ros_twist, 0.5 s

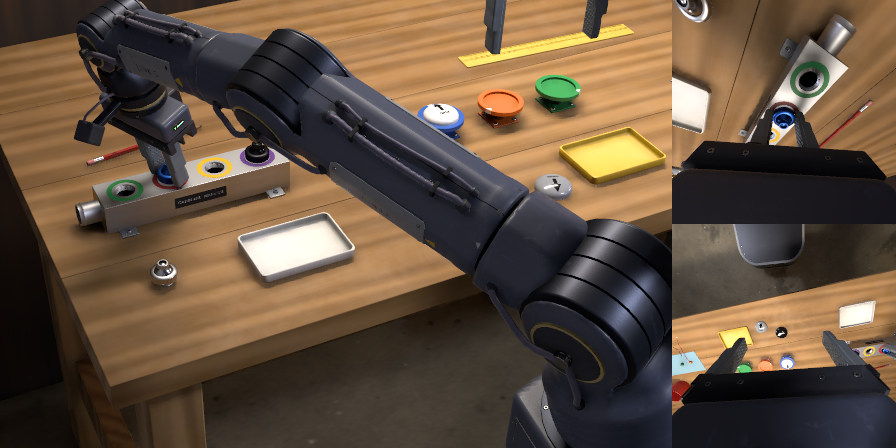R 441 67 290, 0 0 -100, 0 100 0, 110. L 640 459 56, 13 -22 -97, 85 53 0, 31. Camera -518 657 876, 74 -27 -61, -33 -94 2

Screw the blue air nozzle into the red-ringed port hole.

right_twist: {linear: {x: 0.001, y: 0.000, z: 0.000}, angular: {x: 0.00, y: 0.00, z: 0.00}}
right_gripper: {position: 0.110}
left_twist: {linear: {x: 0.002, y: -0.006, z: 0.000}, angular: {x: 0.00, y: 0.00, z: 0.61}}
left_gripper: {position: 0.043}
